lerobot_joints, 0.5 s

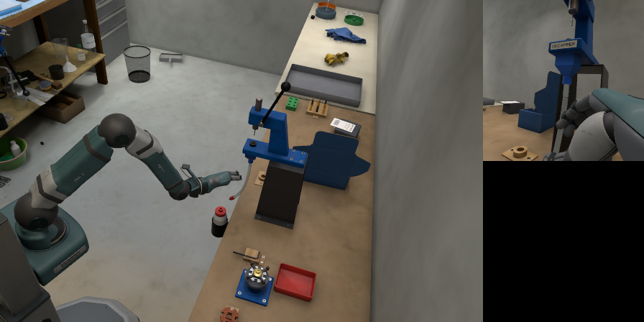R joints 28 44 113 -56 39, 665 -280 133, 80 1 -60, 39 -77 51, 37, tips 15 21 124, 21 72 125, 4 73 126. Torso joints 616. Base. Camera -254 -847 1169, 65 38 -66, 56 -82 9
{"j1.pos": 27.7, "j2.pos": 43.5, "j3.pos": 112.6, "j4.pos": -56.5, "j5.pos": 38.8, "grip.pos": 38, "thumb_x.pos": 15.1, "thumb_y.pos": 20.8, "thumb_z.pos": 124.3, "index_x.pos": 21.4, "index_y.pos": 72.5, "index_z.pos": 124.9, "middle_x.pos": 4.1, "middle_y.pos": 72.6, "middle_z.pos": 125.6, "t1.pos": 616.0, "forward.pos": 0.0, "left.pos": 0.0, "turn_left.pos": 0.0}

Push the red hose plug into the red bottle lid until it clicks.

{"j1.pos": 24.8, "j2.pos": 45.0, "j3.pos": 110.2, "j4.pos": -53.6, "j5.pos": 17.5, "grip.pos": 38, "thumb_x.pos": 15.1, "thumb_y.pos": 20.9, "thumb_z.pos": 124.3, "index_x.pos": 21.4, "index_y.pos": 72.6, "index_z.pos": 124.8, "middle_x.pos": 4.1, "middle_y.pos": 72.8, "middle_z.pos": 125.6, "t1.pos": 616.0, "forward.pos": 0.0, "left.pos": 0.0, "turn_left.pos": 0.0}
